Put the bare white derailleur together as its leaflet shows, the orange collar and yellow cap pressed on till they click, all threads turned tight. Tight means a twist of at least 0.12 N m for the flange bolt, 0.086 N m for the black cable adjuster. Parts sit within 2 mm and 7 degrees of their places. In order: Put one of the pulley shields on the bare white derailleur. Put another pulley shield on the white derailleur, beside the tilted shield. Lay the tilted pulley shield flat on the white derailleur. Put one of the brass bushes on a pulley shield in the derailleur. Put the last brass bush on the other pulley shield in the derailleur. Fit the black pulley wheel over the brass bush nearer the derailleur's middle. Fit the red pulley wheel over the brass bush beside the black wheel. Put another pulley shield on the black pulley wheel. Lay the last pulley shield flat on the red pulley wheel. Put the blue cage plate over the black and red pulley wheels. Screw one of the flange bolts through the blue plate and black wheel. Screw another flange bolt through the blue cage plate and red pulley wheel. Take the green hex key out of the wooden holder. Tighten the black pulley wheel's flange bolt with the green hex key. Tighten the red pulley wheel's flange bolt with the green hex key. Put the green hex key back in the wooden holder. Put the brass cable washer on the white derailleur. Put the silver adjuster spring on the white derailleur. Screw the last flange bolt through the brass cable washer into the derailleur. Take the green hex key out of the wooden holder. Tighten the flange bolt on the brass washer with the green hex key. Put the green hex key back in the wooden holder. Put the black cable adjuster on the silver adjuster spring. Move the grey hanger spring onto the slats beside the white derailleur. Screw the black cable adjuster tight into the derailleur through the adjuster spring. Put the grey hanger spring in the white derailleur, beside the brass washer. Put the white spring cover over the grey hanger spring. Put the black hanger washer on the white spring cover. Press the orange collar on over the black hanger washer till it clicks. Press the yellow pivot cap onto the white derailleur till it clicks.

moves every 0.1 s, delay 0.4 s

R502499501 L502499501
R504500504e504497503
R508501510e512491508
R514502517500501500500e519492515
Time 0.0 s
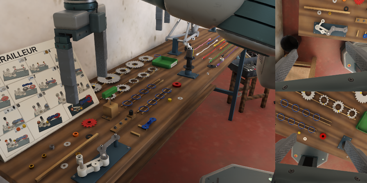C527 R527562526500600500532500595128e570514596 L472563384500600500532500595128e541511336

R520503524500503500500e524497521
R527505533500506500500e530503527
R532507542500508500500e539507534 L501498500
R538508549500510500500
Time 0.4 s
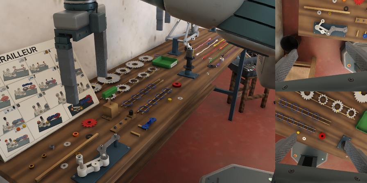C527 R528562527500600500533500595128e571513597 L472563384500600500532500595128e541511336

R542509553500511500500
R544510556500511500500
R545510557500511500500
R546510557500511499500e566519534
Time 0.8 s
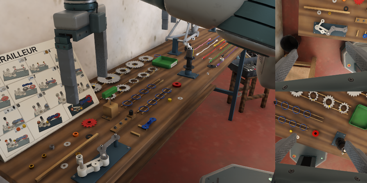C527 R536564538500600500539500592128e581513606 L472563384500600500532500595128e541511336

R547510555500512499500e568517529 L501499501
R549510553500512499500
R552509550500512500500
R554509548500511500500
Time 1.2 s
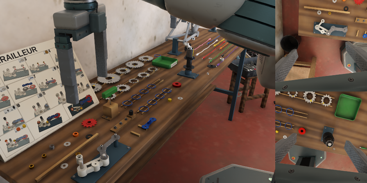C527 R551568559499600500551500586128e605520623 L472563384500600500532500595128e541511336

R556509547501511499500
R556509546501511499500
R557509545501512499500
R557509544500512499500
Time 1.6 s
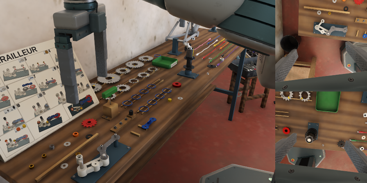C527 R565571575499600499561501579128e623525630 L472563384500600500532500595128e541511336

R557509544500512499500
R553509542500510499500
R547508537501509499500
R538506530501507500500
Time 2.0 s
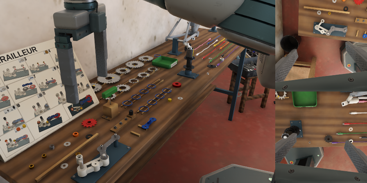C527 R583574590500600500571500571128e648533633 L472563384500600500532500595128e540511336

R529504522
R519502514
hold
R504500503
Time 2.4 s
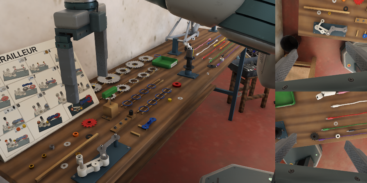C527 R599577604500600499579500562128e671542631 L472563384500600500532500595128e540511336

hold
hold
hold
hold
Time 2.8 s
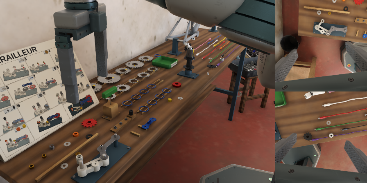C527 R605578609500600500580501560128e681545628 L472563384500600500532500595128e540511336

R501499499
hold
R502498499
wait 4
B500501494
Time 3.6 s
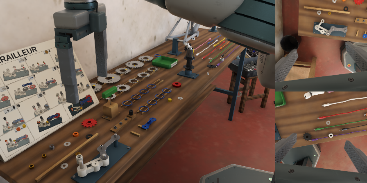C527 R605578609500600500580500560128e681545628 L472563384500600500532500595128e540511336

B501503480
B503506462
B504508447
B505509440
B505508440
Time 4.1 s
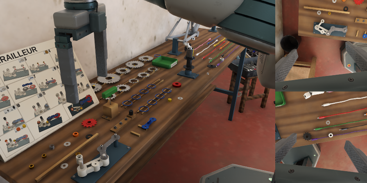C527 R607578609500600500581500559128e684545626 L471563386500600500534500594128e537511338

B504507447
B502505461
B501503480
hold
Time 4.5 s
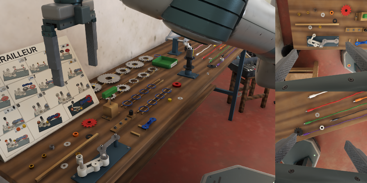C527 R627578611500600500589500546128e707545615 L458563411500600500548500588128e515511354

R500499499
hold
hold
hold
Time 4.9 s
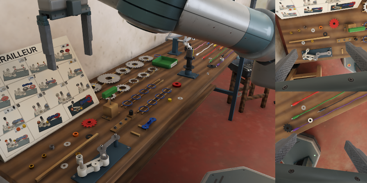C527 R639578610500600500593500537128e717545608 L453563427500600500556500583128e506511362

L500508494500500500460
L499518489500500500460
L497533481500500500460
L496543476500500500460e502531482
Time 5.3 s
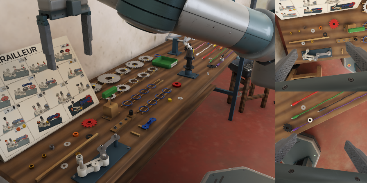C527 R639578610500600500593500537128e717545608 L452563427500600500556500583128e506511362

L495551471500500500460
L494556469500500500470
L494559467e507539478
L494560467
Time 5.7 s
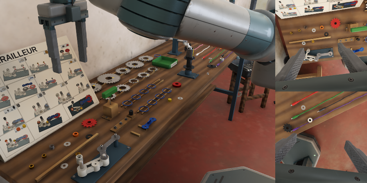C527 R639578610500600500593500537128e717545609 L452570423500600500556500583074e507517358

L494560466
L494560466500501501500
L494559467
L495558468
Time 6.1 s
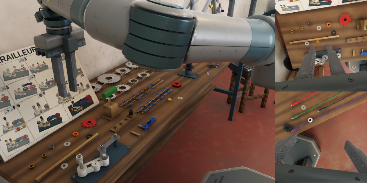C527 R639578610500600500593500537128e717545609 L450586414501600500556500583029e508526353

L496552473
L497546478
L498535487
L499525493
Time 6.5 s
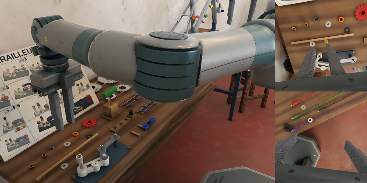C527 R639578610500600500593500537128e717545608 L448606403501600500556500583029e511536347

L500514497
hold
hold
hold
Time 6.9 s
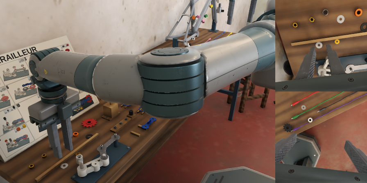C527 R639578610500600500593500537128e717545609 L447622396500600500556500583029e513541345

hold
hold
hold
L501498500
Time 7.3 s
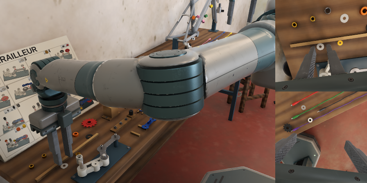C527 R639578610500600500593500537128e717545609 L447626395500600500556500583029e513542345

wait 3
L502500498
L503501496
L504505495
L503509496
L502511498
L501511499
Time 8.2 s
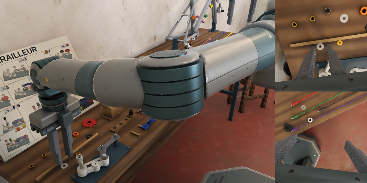C527 R639578610500600500593500537128e717545609 L447626395500600500556500583029e514542345

L500510500
L501509500
L501506500
hold
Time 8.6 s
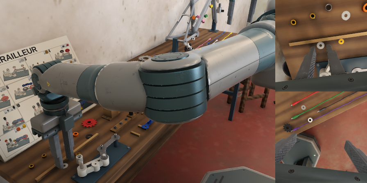C527 R639578610500600500593500537128e717545609 L448629394500600500556500583029e514543344

hold
L500500500501500500490
hold
hold
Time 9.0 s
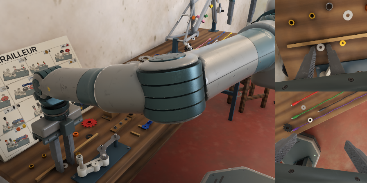C527 R639578610500600500593500537128e717545609 L448632394500600500556500583029e513543345

L501500499
hold
hold
L501500500500500500503
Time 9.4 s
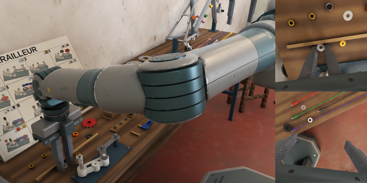C527 R639578610500600500593500537128e717545609 L447632394500600500556500583021e513543345

hold
hold
hold
L501501500
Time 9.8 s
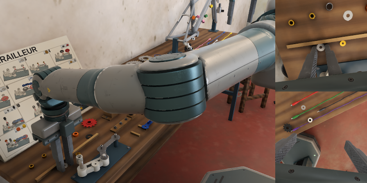C527 R639578610500600500593500537128e717545609 L447632394500600500556500583022e514543345

hold
hold
L501502500500500500494
hold
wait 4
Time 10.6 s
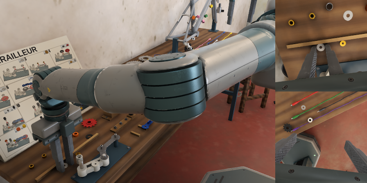C527 R639578610500600500593500537128e717545609 L447632394500600500556500583021e513543345

L501502498500500500503
hold
hold
hold
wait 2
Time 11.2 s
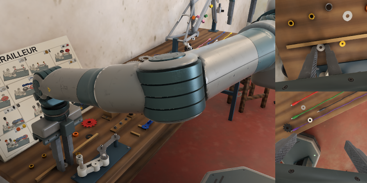C527 R639578610500600500593500537128e717545609 L447632394500600500556500583023e513543345

L501502499500500500497
hold
L501501499
L501500499
L501499499
L501497499
L501494499
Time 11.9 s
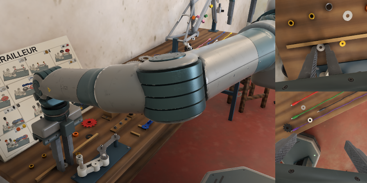C527 R639578610500600500593500537128e717545609 L447632394500600500556500583021e513543345

L500490500
L500487500
L501484500
L501486500
hold
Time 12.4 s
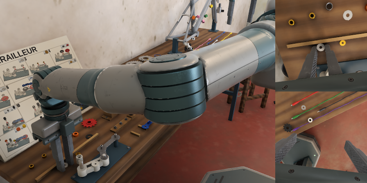C527 R639578610500600500593500537128e717545609 L448631394500600500556500583021e514543344

hold
L501498499
hold
hold
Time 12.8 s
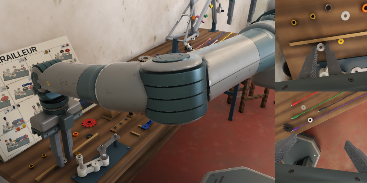C527 R639578610500600500593500537128e717545609 L447627394500600500556500583021e514543344

L501490500
L502480500
L506466502
L513459503
L529462507
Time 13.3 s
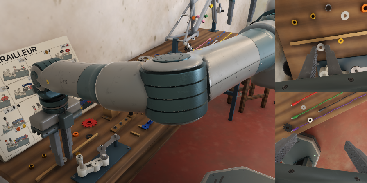C527 R639578610500600500593500537128e717545609 L448626394500600500556500583021e514543344

L544472511
L555485514
L557495515
L550505513
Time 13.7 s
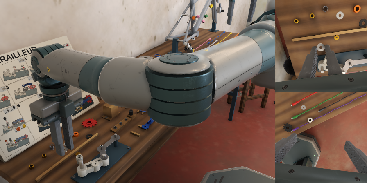C527 R639578610500600500593500537128e717545609 L450616395500600500556500583021e516542342

L540512510
L525515506
L514514503
L506510501
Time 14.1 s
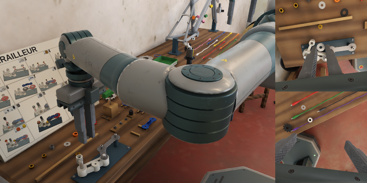C527 R639578610500600500593500537128e717545609 L468611400499600500556501583021e524546335

hold
hold
hold
hold
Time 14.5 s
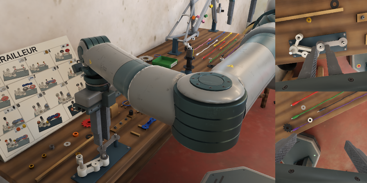C527 R639578610500600500593500537128e717545609 L474616402500600500556500583021e526548334

L501503498
L501507497
L501509496
L501508498
L501507499
L501507500
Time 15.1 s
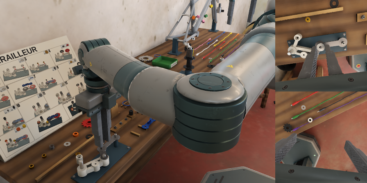C527 R639578610500600500593500537128e717545609 L474617402500600500556500583021e526548334

L501507500
L501507499
hold
L501502499
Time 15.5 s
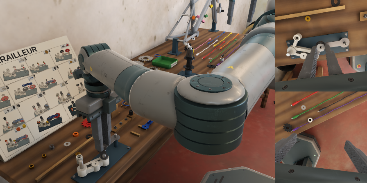C527 R639578610500600500593500537128e717545609 L475620401500600500556500583022e526548334

hold
hold
L501501500500500500506
hold
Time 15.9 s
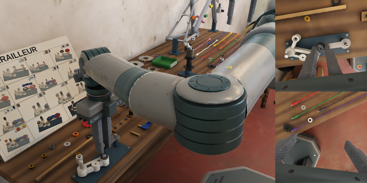C527 R639578610500600500593500537128e717545609 L475622401500600500556500583021e526548334

hold
hold
hold
hold
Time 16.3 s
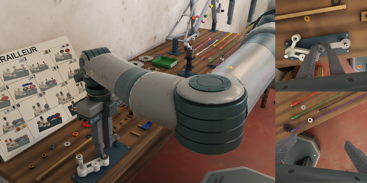C527 R639578610500600500593500537128e717545609 L475622401500600500556500583027e526548334

L500497499
L500490499
L498482501
L495475503
L486476509
L473483517
L460493525500499500503
L452503530e460475540
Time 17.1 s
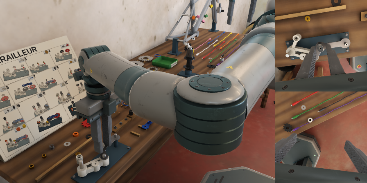C527 R639578610500600500593500537128e717545609 L474619401500600500556500583027e526548334

L449512532
L448517531
L453521528
L460523524
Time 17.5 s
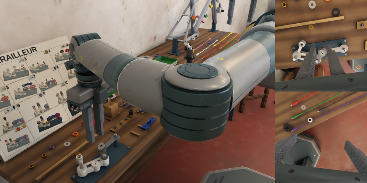C527 R639578610500600500593500537128e717545609 L465614407500600500556500583030e516543342

L472523517
L484521510
L493516504
hold
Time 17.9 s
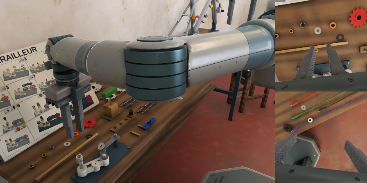C527 R639578610500600500593500537128e717545609 L450619416501600500556499583030e506538353

hold
hold
hold
L501505499
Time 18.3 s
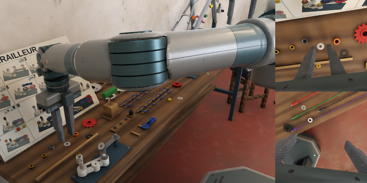C527 R639578610500600500593500537128e717545608 L442627420500600500556500583030e500538361

L501510498
L501513498
L501512498
L501511499
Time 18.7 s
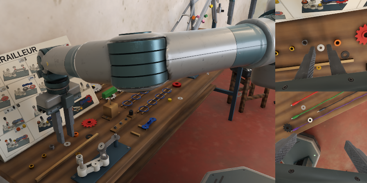C527 R639578610500600500593500537128e717545608 L442627420500600500556500583030e500538361

L501510499
hold
L500505500500500500488
hold
